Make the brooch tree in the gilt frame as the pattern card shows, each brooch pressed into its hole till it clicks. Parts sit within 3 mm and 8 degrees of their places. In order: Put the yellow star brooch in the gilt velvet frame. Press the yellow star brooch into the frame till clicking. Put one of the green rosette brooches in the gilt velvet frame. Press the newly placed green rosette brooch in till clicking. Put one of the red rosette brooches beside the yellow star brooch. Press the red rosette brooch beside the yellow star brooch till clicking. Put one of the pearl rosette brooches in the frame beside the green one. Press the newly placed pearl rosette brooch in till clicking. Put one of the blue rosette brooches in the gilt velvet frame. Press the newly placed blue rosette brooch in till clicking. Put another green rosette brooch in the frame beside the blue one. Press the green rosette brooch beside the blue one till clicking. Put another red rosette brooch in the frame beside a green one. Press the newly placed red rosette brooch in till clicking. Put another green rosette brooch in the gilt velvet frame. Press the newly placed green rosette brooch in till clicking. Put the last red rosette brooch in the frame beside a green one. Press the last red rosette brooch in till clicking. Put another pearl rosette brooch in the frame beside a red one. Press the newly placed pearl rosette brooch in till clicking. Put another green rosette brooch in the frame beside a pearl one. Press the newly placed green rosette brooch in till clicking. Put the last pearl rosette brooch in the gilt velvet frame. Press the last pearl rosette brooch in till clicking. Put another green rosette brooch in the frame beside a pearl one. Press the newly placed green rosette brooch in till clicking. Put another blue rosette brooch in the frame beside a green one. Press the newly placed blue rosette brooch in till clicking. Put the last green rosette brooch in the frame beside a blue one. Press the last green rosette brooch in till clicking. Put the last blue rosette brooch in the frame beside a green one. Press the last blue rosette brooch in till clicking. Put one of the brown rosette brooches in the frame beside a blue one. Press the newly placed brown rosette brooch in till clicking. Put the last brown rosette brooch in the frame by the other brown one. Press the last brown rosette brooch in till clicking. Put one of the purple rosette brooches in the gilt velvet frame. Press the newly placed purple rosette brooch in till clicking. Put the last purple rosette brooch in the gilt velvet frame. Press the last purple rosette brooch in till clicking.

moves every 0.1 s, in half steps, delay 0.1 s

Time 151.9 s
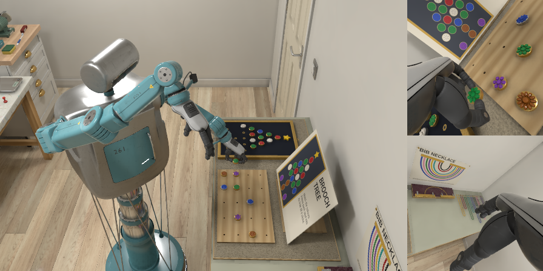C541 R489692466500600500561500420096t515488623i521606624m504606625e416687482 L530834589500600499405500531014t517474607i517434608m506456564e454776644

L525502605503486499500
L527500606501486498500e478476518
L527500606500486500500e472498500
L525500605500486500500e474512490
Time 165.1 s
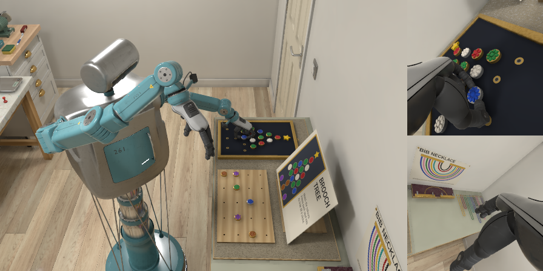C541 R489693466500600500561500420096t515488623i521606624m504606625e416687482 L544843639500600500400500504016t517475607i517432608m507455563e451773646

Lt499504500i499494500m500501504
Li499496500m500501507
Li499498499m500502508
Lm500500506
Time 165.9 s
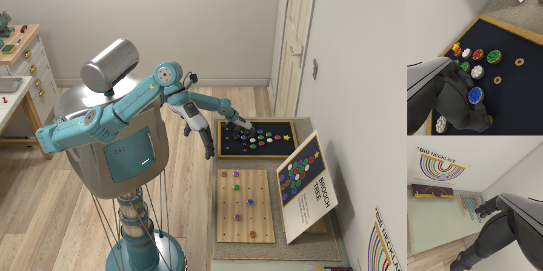C541 R489692466500600500561500420096t515488623i521606624m504606625e416687482 L544841639500600500400500504023t516479606i517427607m507457573e451773646

L470486506
L475496504
L487508501
L496520500
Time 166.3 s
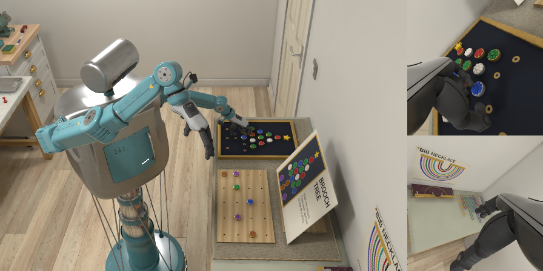C541 R489692466500600500561500420096t515488623i521606624m504606625e416687482 L539838640500600500400500504023t516479606i517427607m506456574e445771648

L498526499
L498526499
L496526500i499498503
Li499497505
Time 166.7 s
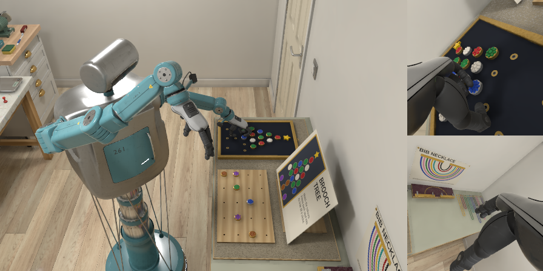C541 R489692465500600500561500420096t515488623i521606624m504606625e416687482 L539841640502600500400502504022t516479606i517429604m506456574e445772647

hold
Li498496506
Li498495507
L494510500i498494507
L493492502i498493507
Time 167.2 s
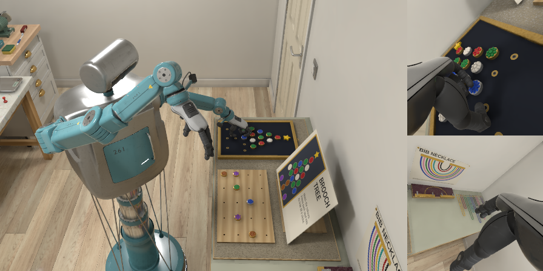C541 R489693465500600500561500420096t515488623i521606624m504606625e416687482 L539841640503600500400503504022t516479607i517429605m506456574e445772647

L493478489500502504500i498494506
L496470466501508503500i499495504
L493472438501514503500i500501498
L489484415501518503500i501504496
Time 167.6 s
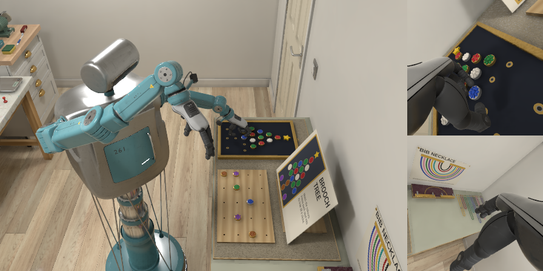C541 R489692466500600500561500420096t515488623i521606624m504606625e416687483 L537836635500600500400500508025t516479607i515422612m506456574e444770647

L488492400500520500500
L489496398500520500500
L489500398498520499500i500501499
L487500397498520499500
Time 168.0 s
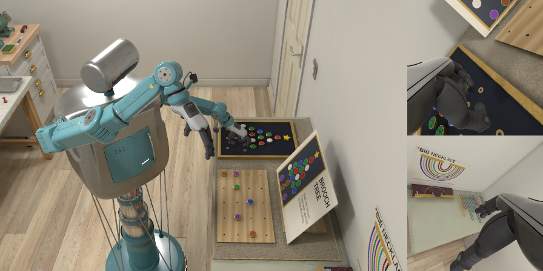C541 R489692466500600500561500420096t515488623i521606624m504606625e416687483 L535834614500600501402500522024t516480607i516426608m506456574e444774645

L487500397499520502500
L489500398499520502500
L489500398500520500500
L489500398500520500500
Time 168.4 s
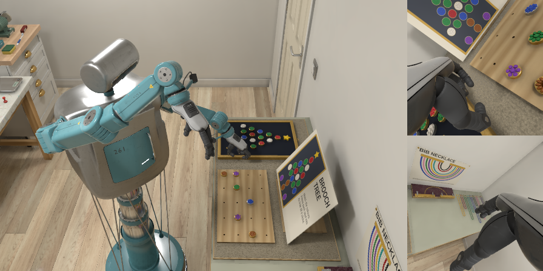C541 R489692466500600500561500420096t515488623i521606624m504606625e416687483 L532834592500600500407500536023t516479606i516427608m506456574e448780639

L487500397500520500500
L487500397498520499500
L488504400497520501500
L490510402499520502500
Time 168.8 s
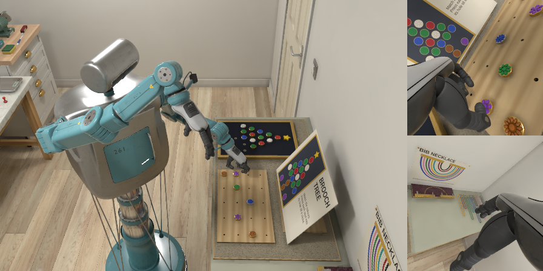C541 R489692466500600500561500420096t515488623i521606624m504606625e416687483 L530834569500600500413500550023t516479606i516427608m506456574e454787632

L490518417500518500500
L493526444500514500500
L496524471498508499500
L498512489498504499500
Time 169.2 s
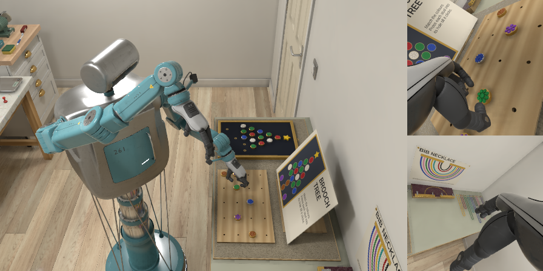C541 R489693465500600500561500420096t515488623i521606624m504606625e416687483 L528839554500600501420500560023t516479606i516427608m506456574e461792623

hold
hold
hold
L501516503t501495500i501505500
L501532503
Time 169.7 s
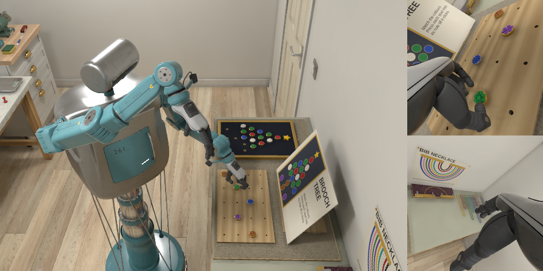C541 R489692466500600500561500420096t515488623i521606624m504606625e416687482 L528839553500600500420500561023t516479606i516427608m506456574e461793622

L499528502i501505500
L500516500i500505500
Lt500499500i500505500
Lt500502500i499500500
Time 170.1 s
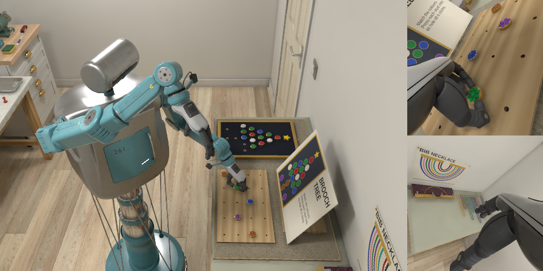C541 R489692466500600500561500420096t515488623i521606624m504606625e416687482 L528844553500600500420500561016t517475606i517432607m506456574e460793622

Lt500500499i500501499m500500499
Lt500497498i500503498m500500497
Lt500496499
Lt501495499i501505499m500500497
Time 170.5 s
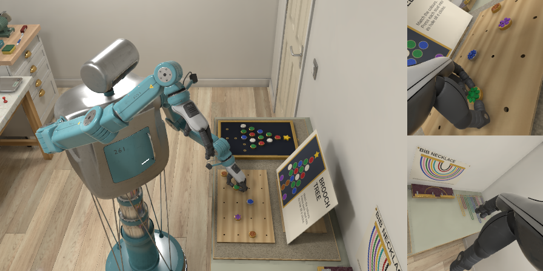C541 R489693466500600500561500420096t515488623i521606624m504606625e416687482 L528845553500600500420500561015t517475606i517434607m507456572e460793622

Li501506499m500500497
L500494500m500500497
L500486500t500496499m500500497
L500476500m500500497
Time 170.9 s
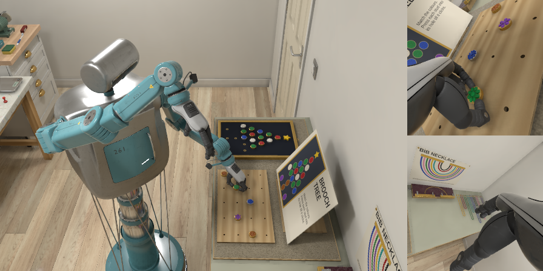C541 R489693466500600500561500420096t515488623i521606624m504606625e416687482 L528843553500600500420500561014t518474606i518434608m507456568e460793622

L500470500
L500468500m500500497
L503468503
L505474526500494500500
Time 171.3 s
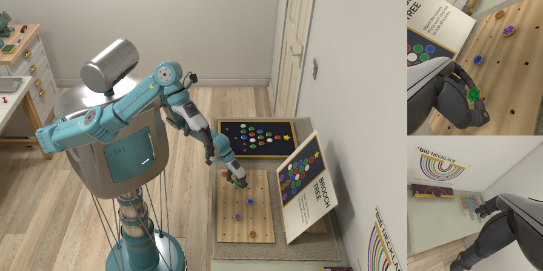C541 R489692466500600500561500420096t515488623i521606624m504606625e416687482 L528837554500600500420500560014t517474607i518434608m507456565e461792623

L511482551502486501500m500499498
L515490574499482502500
L520496591500480500500
L521498598500478500500
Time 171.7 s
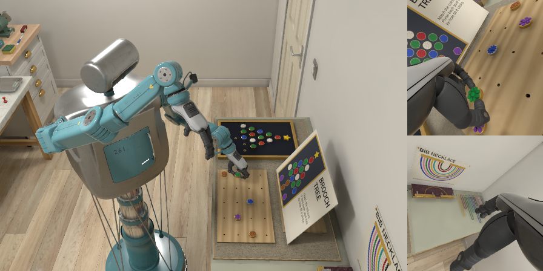C541 R489692466500600500561500420096t515488623i521606624m504606625e416687482 L531834566500600500415500552015t517474607i518434608m507455563e459790628

L521500598500476500500
L519500597500476500500
L519500597502476501500
L521502598502476501500
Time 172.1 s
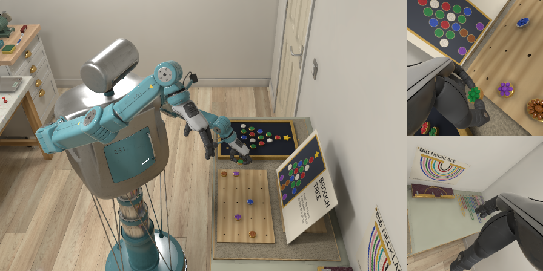C541 R489693466500600500561500420096t515488623i521606624m504606625e416687482 L535834587499600499407500536015t517474607i518434608m507455563e453784636

L521502598501478498500
L519500597501478498500
L519500597502476501500
L520502595502476501500
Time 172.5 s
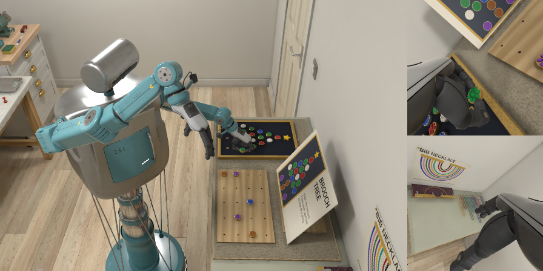C541 R489692466500600500561500420096t515488623i521606624m504606625e416687482 L539834608500600500402500520015t517474607i518434608m507455563e449780640

L520504591500478500500
L516504572501484498500
L509506550501488498500
L505504526
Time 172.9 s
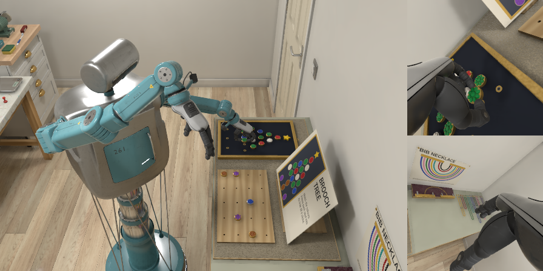C541 R489692466500600500561500420096t515488623i521606624m504606625e416687482 L543835626500600500400500506015t517474607i518434608m507455563e449777643

L502502507502498501500
hold
hold
L501514498
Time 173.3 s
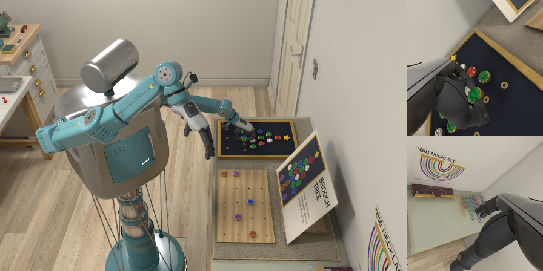C541 R489693466500600500561500420096t515488623i521606624m504606625e416687482 L543835628500600500400500504015t517474607i518434608m507455563e449777643

L501526498
L501528498
L501522498
L500518500
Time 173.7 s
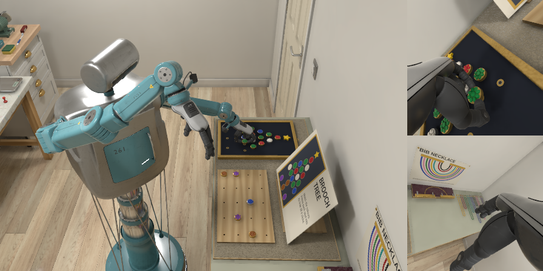C541 R489692466500600500561500420096t515488623i521606624m504606625e416687482 L544840627500600500400500504015t517474607i518434608m507455563e450778642

L500514500
hold
hold
hold
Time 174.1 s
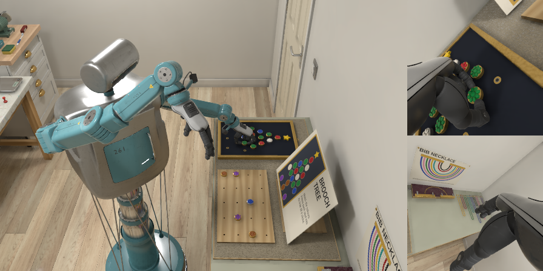C541 R489692466500600500561500420096t515488623i521606624m504606625e416687482 L544842627500600500400500504015t517474607i518434608m507455563e450779641

Lt500498499i501503499
L500500500t501500500i500501500
Lt500501500i500499500
Lt500502500i500498500
Lt499503500i499498499
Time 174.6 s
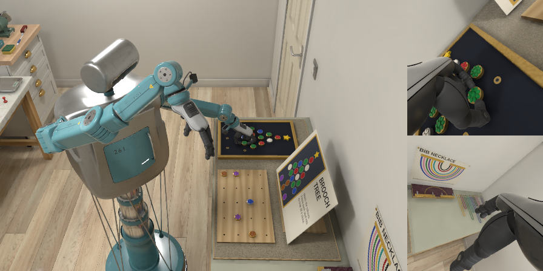C541 R489692466500600500561500420096t515488623i521606624m504606625e416687482 L544842627500600500400500504016t518475607i517433608m507455563e450779641

Lt499503500i499497500
Lt499505500i499495500m500501504
Lt500503500m500500506
Lm500500506
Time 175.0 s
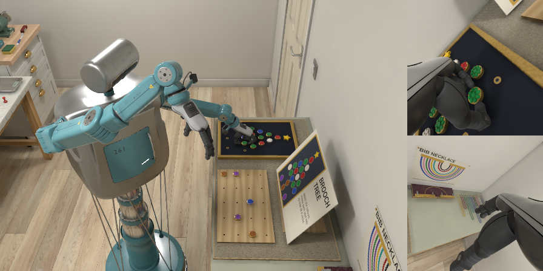C541 R489692466500600500561500420096t515488623i521606624m504606625e416687482 L544842627500600500400500504022t517479607i517428608m507456565e450779641

Lm500500506
L500496500m500501505
L500488500m500501504
L491482501
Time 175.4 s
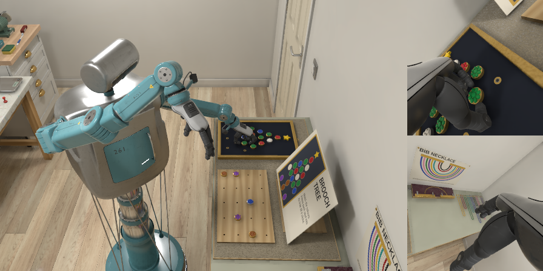C541 R489693466500600500561500420096t515488623i521606624m504606625e416687482 L544842627500600500400500504024t517480607i516427608m507456572e450779641

L475482504m500500501
L468486505
L475494504
L486508503
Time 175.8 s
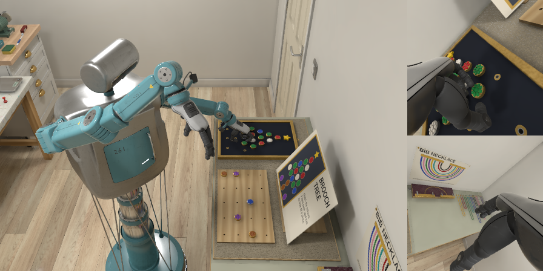C541 R489692466500600500561500420096t515488623i521606624m504606625e416687482 L539838628500600500400500504024t517480607i516427608m507456574e445777642

L496522500
L498526499
L496526499
L496526500
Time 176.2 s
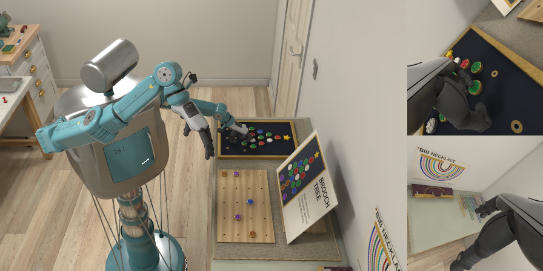C541 R489692465500600500561500420096t515488623i521606624m504606625e416687482 L538840628501600500400501504023t517480607i517429605m507456574e444777642

Li499497503
Li499496505
hold
Li499495506
L495510502i499494507
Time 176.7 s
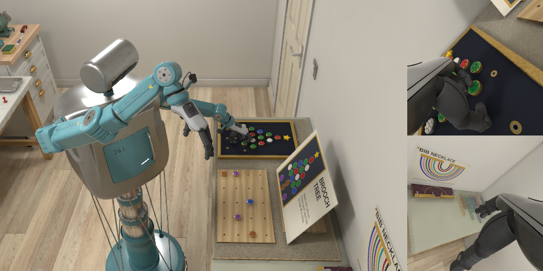C541 R489692465500600500561500420096t515488623i521606624m504606625e416687482 L538841628502600500400502504022t517480607i517429604m507456574e444778641

L495492502i498494507
L496478488500502504500i498494506
L502470460499508502500i498495504
L503470429500514500500i500501499
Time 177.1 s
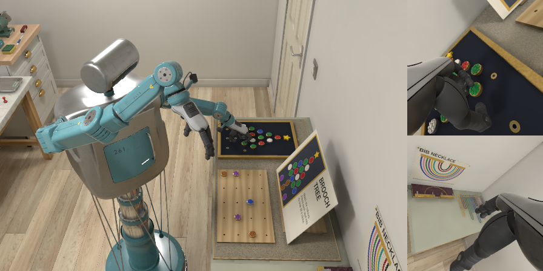C541 R489693466500600500561500420096t515488623i521606624m504606625e416687482 L538837626500600500400500505025t517480607i516423611m507456574e443777642

L504482403500518500500i501503497
L505492391499520502500i501504496
L506498387499520502500
L506500387500520500500
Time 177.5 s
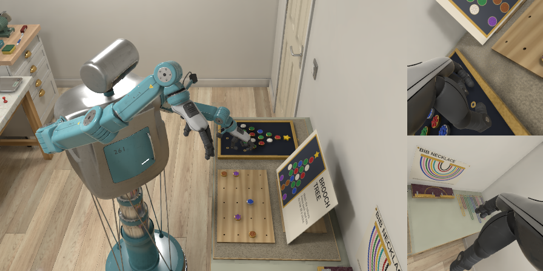C541 R489692466500600500561500420096t515488623i521606624m504606625e416687483 L539834605500600500402500519024t517480607i516426608m507456574e447780639

L504500386500520500500
L504498386500520500500
L504498386500520500500
L505500389500520500500
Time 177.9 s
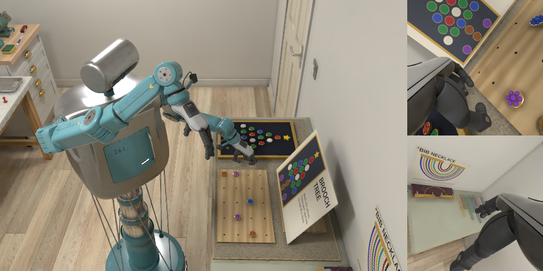C541 R489692466500600500561500420096t515488623i521606624m504606625e416687483 L540834580500600500406500533024t517480607i516427608m507456574e456787631

L505500389498520499500
L503500388497520501500
L504500386500520500500
L505504389500520500500
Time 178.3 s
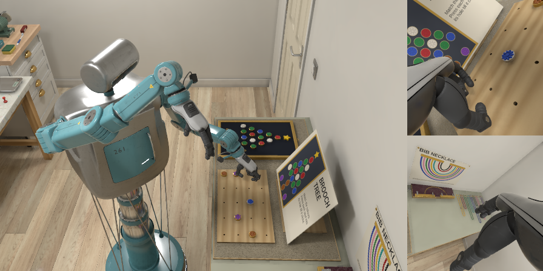C541 R489692466500600500561500420096t515488623i521606624m504606625e416687483 L541834556500600500411500547024t517480607i516427608m507456574e467793620

L503508390498520499500
L503516407498518499500
L501526434500514500500
L501524464500508500500
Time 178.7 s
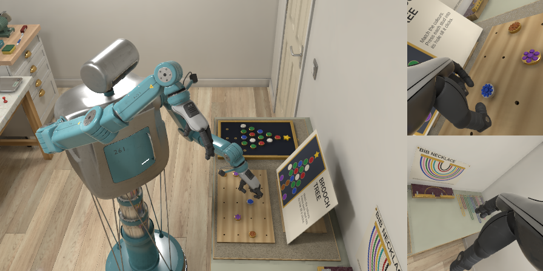C541 R489692465500600500561500420096t515488623i521606624m504606625e416687483 L542838533500600501419500559024t517480607i516427608m507456574e477796604

L501512485
hold
L500500500
hold
L500510500t500497500i501505500
